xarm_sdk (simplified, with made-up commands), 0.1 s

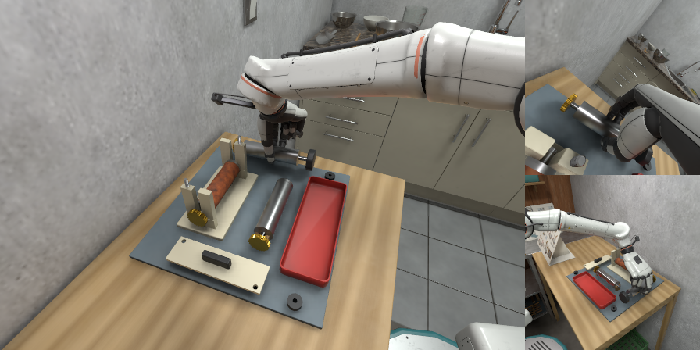R 580 -502 60, -3 1 -100, -24 -97 0, 37, tips 22 37 176, 33 95 178, 9 95 178, -15 61 79, -31 59 72. Base. Camera 551 127 532, 7 -74 -67, -99 -10 0
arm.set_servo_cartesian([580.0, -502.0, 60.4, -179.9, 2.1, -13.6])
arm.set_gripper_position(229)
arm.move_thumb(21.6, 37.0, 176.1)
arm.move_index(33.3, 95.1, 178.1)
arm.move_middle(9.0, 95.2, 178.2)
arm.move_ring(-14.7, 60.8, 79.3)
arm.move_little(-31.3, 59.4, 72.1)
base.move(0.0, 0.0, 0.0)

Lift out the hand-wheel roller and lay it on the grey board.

arm.set_servo_cartesian([579.4, -501.6, 48.2, -180.0, 2.1, -13.5])
arm.set_gripper_position(138)
arm.move_thumb(25.5, 77.5, 161.3)
arm.move_index(30.5, 72.6, 171.2)
arm.move_middle(7.9, 72.4, 168.8)
arm.move_ring(-15.0, 61.2, 78.7)
arm.move_little(-30.4, 58.9, 72.6)
base.move(-0.1, 0.1, 0.0)
